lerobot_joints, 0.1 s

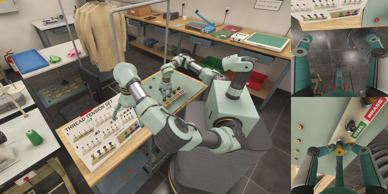R joints 91 53 -80 127 -125 121 66, 391 -233 890, 0 0 -100, -84 54 0, 21, tips 0 -18 146, 17 8 146, -16 10 146. L joints 129 32 -103 78 -108 133 -98, 503 214 1125, 0 0 -100, -9 -100 0, 142, tips 0 82 147, 71 -41 147, -71 -41 147. Torso joints 251. Base. Camera 306 666 1664, 20 -73 -66, -97 -24 -3
{"right_j1.pos": 90.7, "right_j2.pos": 52.8, "right_j3.pos": -79.7, "right_j4.pos": 127.1, "right_j5.pos": -125.3, "right_j6.pos": 121.5, "right_j7.pos": 65.9, "right_grip.pos": 15, "right_thumb_x.pos": 0.0, "right_thumb_y.pos": -18.2, "right_thumb_z.pos": 145.9, "right_index_x.pos": 17.0, "right_index_y.pos": 8.4, "right_index_z.pos": 145.5, "right_middle_x.pos": -15.9, "right_middle_y.pos": 9.6, "right_middle_z.pos": 145.6, "left_j1.pos": 129.2, "left_j2.pos": 32.4, "left_j3.pos": -103.0, "left_j4.pos": 78.2, "left_j5.pos": -108.4, "left_j6.pos": 132.8, "left_j7.pos": -98.1, "left_grip.pos": 100, "left_thumb_x.pos": 0.0, "left_thumb_y.pos": 82.0, "left_thumb_z.pos": 146.6, "left_index_x.pos": 71.1, "left_index_y.pos": -41.0, "left_index_z.pos": 146.5, "left_middle_x.pos": -71.1, "left_middle_y.pos": -41.0, "left_middle_z.pos": 146.5, "t1.pos": 251.4, "forward.pos": 0.0, "left.pos": 0.0, "turn_left.pos": 0.0}

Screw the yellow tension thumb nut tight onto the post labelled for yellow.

{"right_j1.pos": 87.8, "right_j2.pos": 52.4, "right_j3.pos": -75.7, "right_j4.pos": 127.2, "right_j5.pos": -128.0, "right_j6.pos": 125.3, "right_j7.pos": 89.4, "right_grip.pos": 5, "right_thumb_x.pos": 0.0, "right_thumb_y.pos": -3.8, "right_thumb_z.pos": 138.9, "right_index_x.pos": -2.0, "right_index_y.pos": 0.4, "right_index_z.pos": 135.5, "right_middle_x.pos": -0.9, "right_middle_y.pos": -3.4, "right_middle_z.pos": 135.6, "left_j1.pos": 129.2, "left_j2.pos": 32.4, "left_j3.pos": -103.0, "left_j4.pos": 78.2, "left_j5.pos": -108.4, "left_j6.pos": 132.8, "left_j7.pos": -98.0, "left_grip.pos": 100, "left_thumb_x.pos": 0.0, "left_thumb_y.pos": 82.0, "left_thumb_z.pos": 146.6, "left_index_x.pos": 71.1, "left_index_y.pos": -41.0, "left_index_z.pos": 146.5, "left_middle_x.pos": -71.1, "left_middle_y.pos": -41.0, "left_middle_z.pos": 146.5, "t1.pos": 251.5, "forward.pos": 0.0, "left.pos": 0.0, "turn_left.pos": 0.0}
